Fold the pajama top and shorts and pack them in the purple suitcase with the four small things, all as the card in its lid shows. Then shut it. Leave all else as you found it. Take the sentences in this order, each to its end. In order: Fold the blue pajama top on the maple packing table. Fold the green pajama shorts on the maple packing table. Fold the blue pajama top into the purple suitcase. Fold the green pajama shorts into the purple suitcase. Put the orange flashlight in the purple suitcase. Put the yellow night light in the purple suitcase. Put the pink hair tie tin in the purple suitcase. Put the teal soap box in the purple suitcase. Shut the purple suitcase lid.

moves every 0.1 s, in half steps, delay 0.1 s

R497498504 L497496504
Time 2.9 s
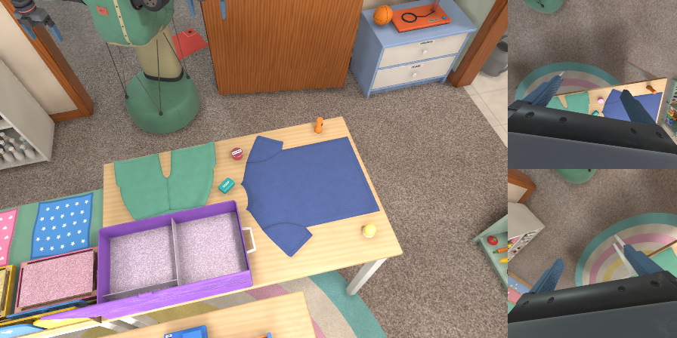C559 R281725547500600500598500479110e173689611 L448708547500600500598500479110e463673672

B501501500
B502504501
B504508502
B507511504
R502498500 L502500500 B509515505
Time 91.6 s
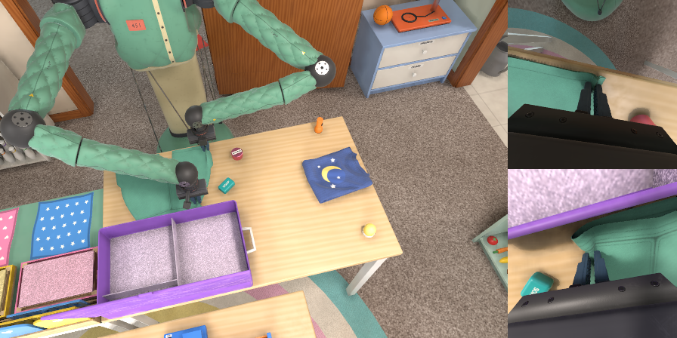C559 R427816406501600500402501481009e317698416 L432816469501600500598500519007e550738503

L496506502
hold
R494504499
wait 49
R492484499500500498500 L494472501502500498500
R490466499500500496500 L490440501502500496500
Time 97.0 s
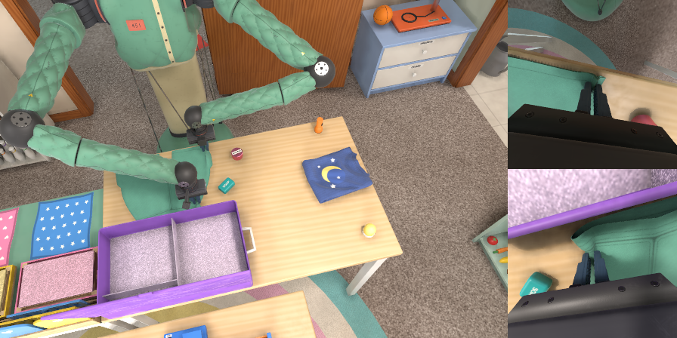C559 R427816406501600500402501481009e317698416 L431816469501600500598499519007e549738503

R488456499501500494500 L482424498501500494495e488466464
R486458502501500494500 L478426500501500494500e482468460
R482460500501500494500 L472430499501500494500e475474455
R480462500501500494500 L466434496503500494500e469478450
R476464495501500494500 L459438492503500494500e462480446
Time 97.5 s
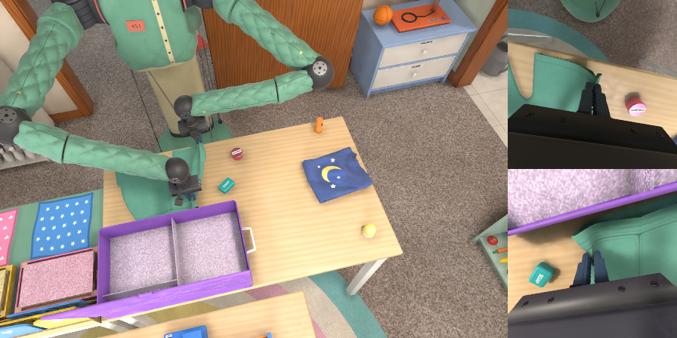C559 R424806405506600501402506481008e308693416 L427798468505600501598495519004e546731493

R472466495501500494500 L455442491501500494500
R468470497503500494500 L449446492501500494500
R466472496503500494500 L445450492501500494500
R462472494501500494500 L437456491503500494500
R460476494500500496500 L433460489503500494500
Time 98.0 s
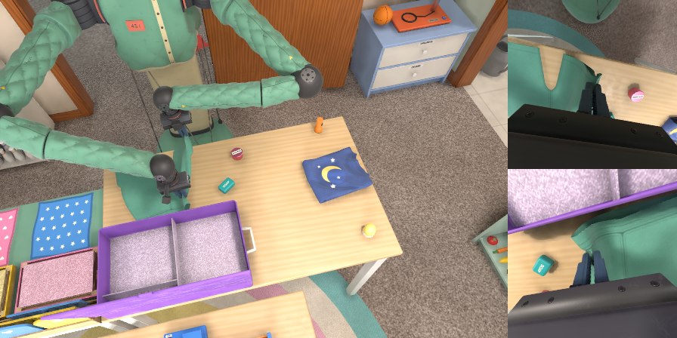C559 R416798404511599502402511481008e296690418 L414783466510599502598490519004e533726478

R460482496500500496500e463496510 L435468489501500494500e430488442
R460484496501500494500e460498512 L433474489501500494500e424460436
R460486494501500494500 L433480489501500494500e424446438
R458490494501500494500 L431486489501500494500e423470447
R458494494501500494500 L429494488501500494500e421476451
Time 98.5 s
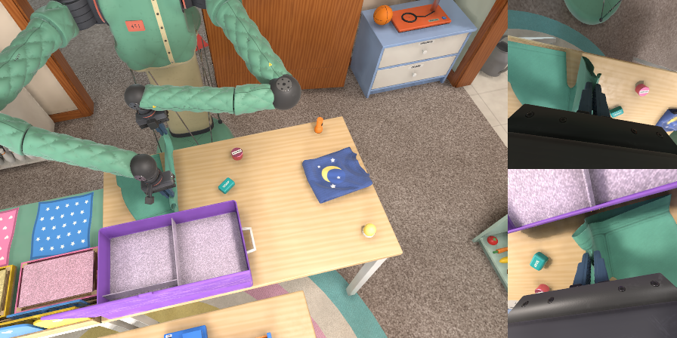C559 R405793402516599503403517481008e283687422 L396775462516599503597483519004e512718460

R460500496502500496500 L431500489502500496500e422462455
R460502494500500496500 L431506489502502496500e422466459
R462504494501500494500 L435514491500500496500
R462510496501500494500 L437522491501500494500
R466510496500502496500 L443524490
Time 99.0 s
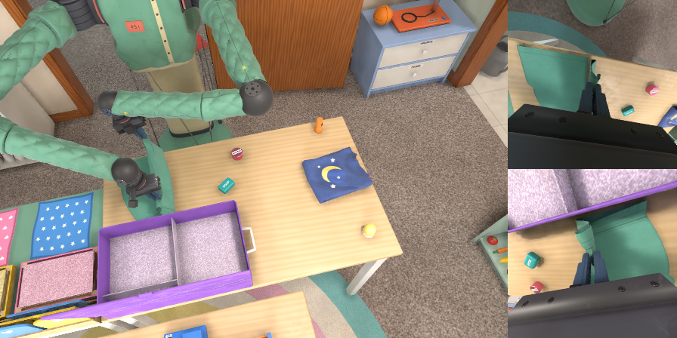C559 R394794400522598504404522481008e270689427 L376777459521598505596478519004e489711448

R480506500 L466514494500500498500
R496500502500500498500 L490502501
hold
hold
hold
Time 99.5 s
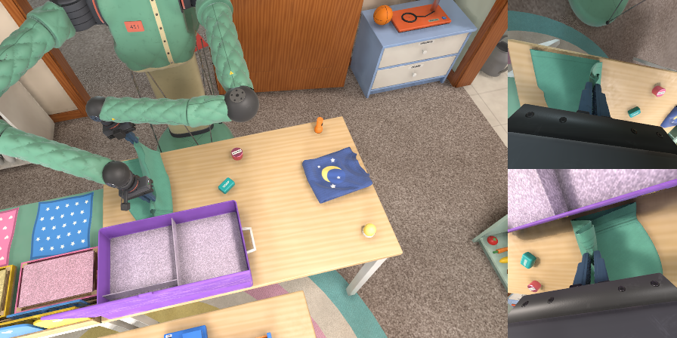C559 R389796399524597505405525482008e265691430 L368780457524597505595476519004e480714446

hold
hold
L502498504
hold
hold
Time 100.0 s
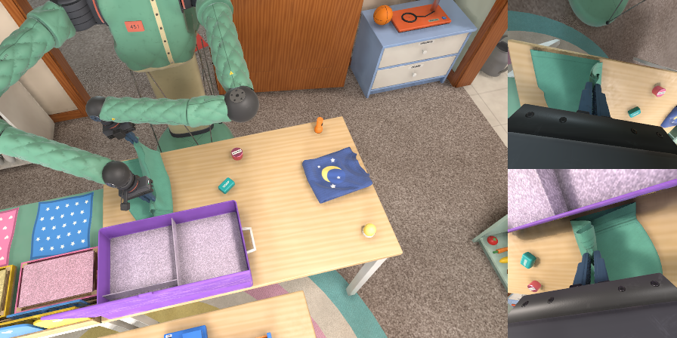C559 R389796399524597505405525482008e265691430 L368780457524597505595476519004e479714446

hold
hold
R488506499500500498500 L478516498500500496500
R474516495500500496500 L454534493501500494500
R468522497501500494500 L447546492501500494500
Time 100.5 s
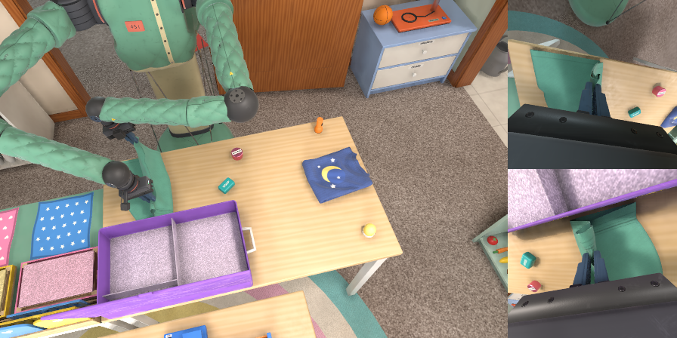C559 R388796399525597505405525482008e264691430 L366782457524597505595475518004e477715445

R472526497501500494500e485522508 L452550493500500496500
R478528498500500496500 L462554494500500496500
R484528498500500496500 L470558497500500496500
R488530501501502494500 L474562497501500494500
R488530499501500494500 L480562498501500494500e455532503
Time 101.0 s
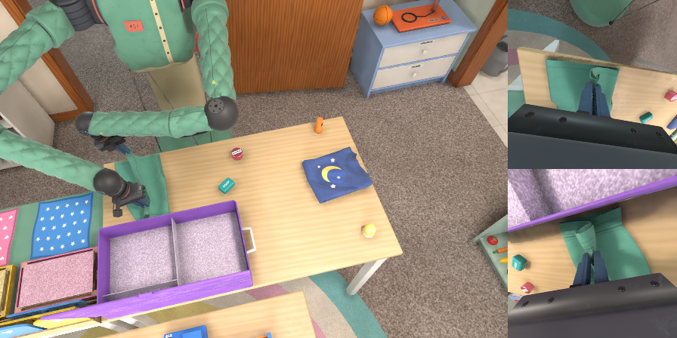C559 R380804397529595506406530482008e258696434 L354797454530595506593470518004e462723444

R490534499501500494500 L486564498500500496500e465530504
R496534502 L492562501500502496500
R500518502500500498500 L498538502
R502502502 L502510502
hold
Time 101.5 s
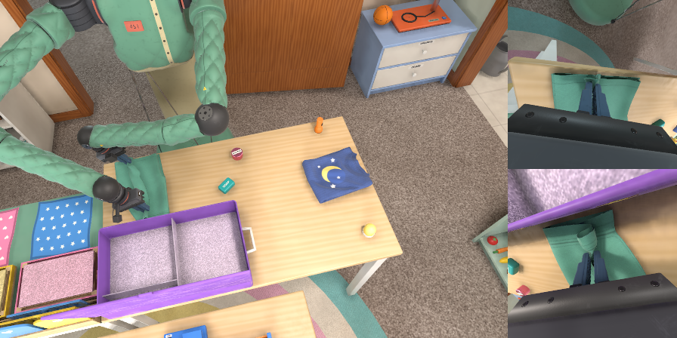C559 R378813397534594507408534482008e256702435 L350813454534594507592465517004e454730445

hold
hold
hold
R502498502
hold
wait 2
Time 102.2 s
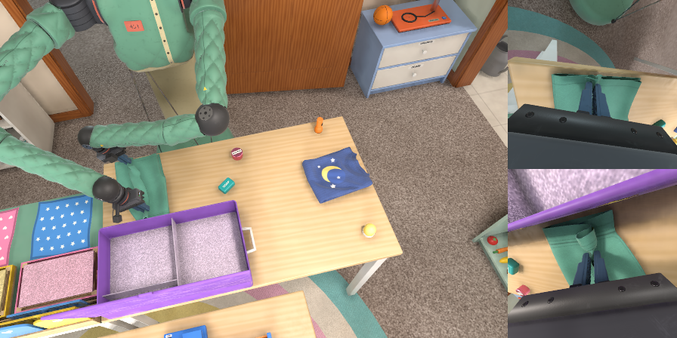C559 R378813397534594507408534482008e256702435 L350813454534594507592466517004e454730445

R494496501
R488496501
R484496498 L500498502
R486498499
R488498501 L500496502
R492498501500500500506 L498496502498500500510
